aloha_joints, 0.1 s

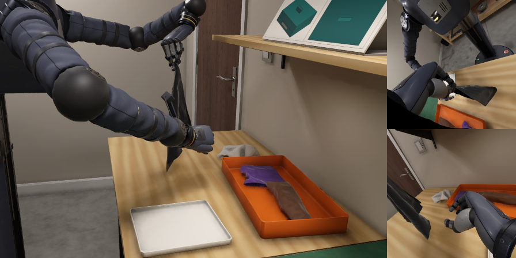R joints 53 62 -90 107 42 2 82, 492 -122 160, -3 82 -58, 99 11 10, 12, tips 15 28 124, 15 66 125, 7 44 74, -10 41 66, -21 39 59. L joints 76 27 -58 89 115 -104 -85, 463 64 360, 9 -16 -98, 87 49 0, 0, tips 10 -42 124, 18 -49 125, 6 -45 62, -10 -43 56, -22 -42 51. Torso joints 793. Base. Camera 265 -1173 520, 20 94 -28, 98 -20 2
[1.330, 0.463, -1.020, 1.546, 2.006, -1.813, -1.484, 0.00, 0.010, -0.042, 0.124, 0.018, -0.049, 0.125, 0.006, -0.045, 0.062, -0.010, -0.043, 0.056, -0.022, -0.042, 0.051, 0.926, 1.075, -1.564, 1.860, 0.733, 0.028, 1.432, 0.12, 0.015, 0.028, 0.124, 0.015, 0.066, 0.125, 0.007, 0.044, 0.074, -0.010, 0.041, 0.066, -0.021, 0.039, 0.059, 0.793, 0.000, 0.000, 0.000]

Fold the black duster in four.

[1.330, 0.463, -1.020, 1.545, 2.006, -1.813, -1.486, 0.00, 0.018, -0.062, 0.116, 0.021, -0.029, 0.116, 0.006, -0.045, 0.062, -0.011, -0.042, 0.057, -0.021, -0.041, 0.052, 0.988, 1.059, -1.638, 1.837, 0.737, 0.063, 1.452, 0.15, 0.015, 0.026, 0.124, 0.015, 0.068, 0.125, 0.007, 0.044, 0.074, -0.010, 0.040, 0.066, -0.022, 0.039, 0.058, 0.793, 0.000, 0.000, 0.000]
